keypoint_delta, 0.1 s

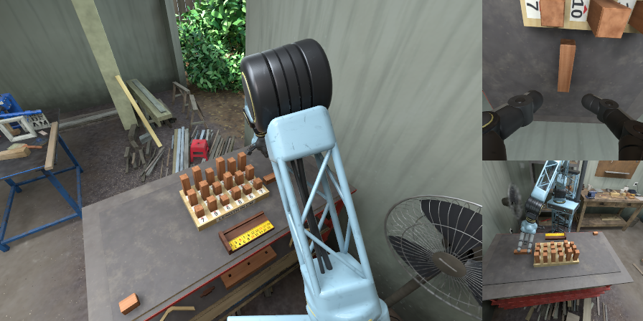R 138 645 763, 30 94 19, -53 -1 85, 50, tips 0 -38 175, 30 123 159, 0 36 178, -30 121 160. Base. Camera 823, 0 65 76, 100 0 0

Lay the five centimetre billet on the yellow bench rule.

R453488450499500502504501494t500500500i500501499m500501500r500505496 B500500500
